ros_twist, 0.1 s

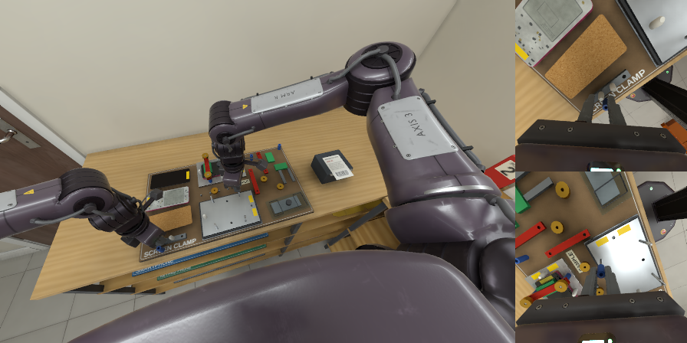R 451 -38 101, 0 0 -100, -92 38 0, 14. L 356 242 61, 0 0 -100, -70 -71 0, 24. Base. Camera 126 -18 625, 57 -16 -81, -27 -96 0

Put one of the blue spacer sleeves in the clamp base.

right_twist: {linear: {x: -0.002, y: 0.001, z: -0.014}, angular: {x: 0.00, y: 0.00, z: 0.00}}
right_gripper: {position: 0.000}
left_twist: {linear: {x: 0.000, y: 0.000, z: 0.000}, angular: {x: 0.00, y: 0.00, z: 0.00}}
left_gripper: {position: 0.024}
cmd_vel: {linear: {x: 0.000, y: 0.000}, angular: {z: 0.00}}
